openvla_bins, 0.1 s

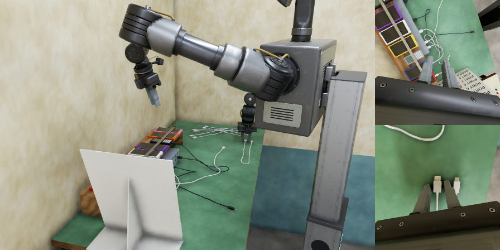R 359 90 1926, 1 81 59, 100 0 -3, 28. L -124 -89 1204, 26 84 48, 57 27 -78, 20. Base. Camera 732, 0 -94 -33

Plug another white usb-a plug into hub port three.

128 128 128 128 128 128 0 128 128 128 128 128 128 46 128 128 128
